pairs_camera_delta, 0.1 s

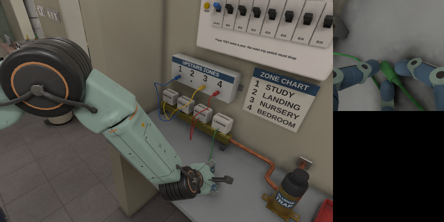R 149 227 679, 48 21 85, -43 90 2, 22, tips 0 -21 146, 16 8 145, -16 8 146. Camera 584, 3 -82 -56

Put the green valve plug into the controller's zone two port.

position x=+0 y=+2 z=+2 rotation rx=-0.1 ry=+0.1 rz=+0.1 grip=+5 thumb thumb_x=+0 thumb_y=+0 thumb_z=+0 index index_x=+3 index_y=+3 index_z=+2 middle middle_x=-3 middle_y=+5 middle_z=+2
